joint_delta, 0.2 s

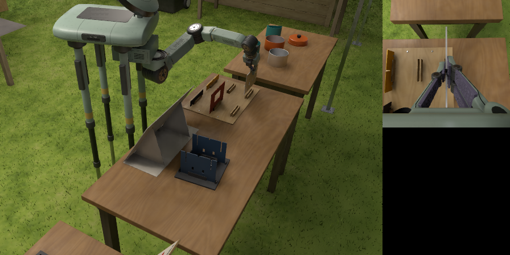R joints -63 109 82 96 100 102 -100, 766 222 174, 18 46 -87, 93 -36 0, 3. Torso joints 609. Base. Camera 662 -1733 1183, -10 79 -60, 99 15 3

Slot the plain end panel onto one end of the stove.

R499523460522472505542497 B500500500
